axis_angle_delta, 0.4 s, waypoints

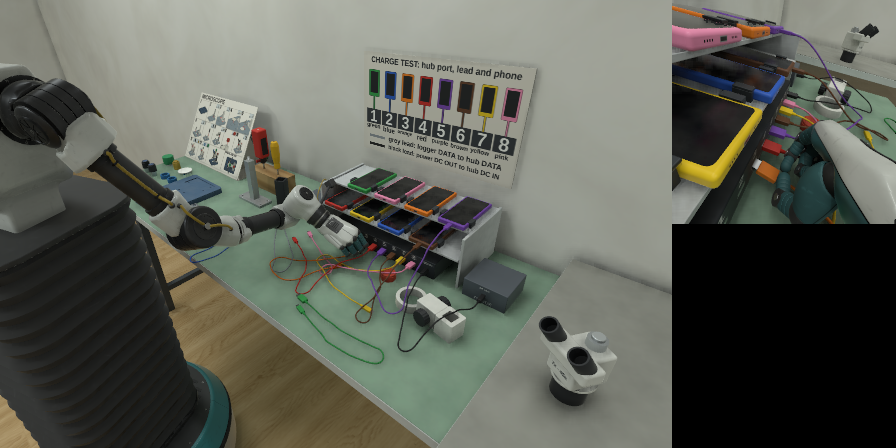R 453 -596 766, 35 -29 -89, -38 -91 15, 0, tips 17 38 106, 19 54 108, 7 43 74, -10 40 66, -21 39 60. Base. Camera -433 -944 1442, 77 36 -52, 41 -91 -4

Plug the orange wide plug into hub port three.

position: 0.1 0.0 0.3; thumb: 0.0 0.5 0.0; index: 0.1 -0.3 0.0; middle: 0.0 0.0 0.0; ring: 0.1 0.0 0.0; little: 0.0 0.0 0.0
base: 0.0 0.0 0.0
